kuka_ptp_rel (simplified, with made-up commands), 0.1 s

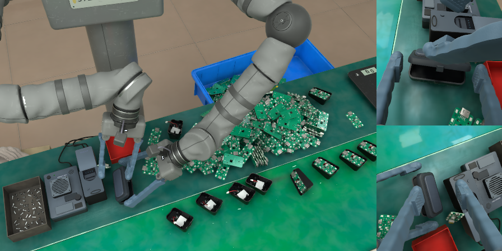R joints 74 16 -95 110 102 -135 -32, 477 -53 109, 37 -30 -88, -13 -95 27, 52. L joints 88 26 -135 94 16 21 -136, 478 -28 39, -1 -82 -58, -100 2 0, 112. Camera 940 1 940, -55 16 -82, 24 97 3

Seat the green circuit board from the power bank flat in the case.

L: PTP_REL {A1 -0.31, A2 0.05, A3 0.13, A4 -0.24, A5 -0.34, A6 0.09, A7 0.06}
